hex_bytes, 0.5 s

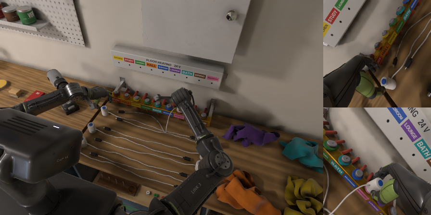R 105 754 744, 13 98 13, 10 -14 98, 28, tips 14 25 123, 24 68 125, 6 68 125, -10 43 56, -22 42 50. L -293 798 796, -3 98 21, -69 14 -71, 51, tips 15 -14 124, 24 -80 125, 6 -80 125, -10 -40 66, -21 -39 59. Base. Camera 875, 1 72 70, 100 -1 0

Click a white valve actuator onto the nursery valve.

8017F77F7800800800D787CF68487981C8D983B8018C98428008008008008008007F78458C7800800800793800800800800800800800800800800800800800800800800800800
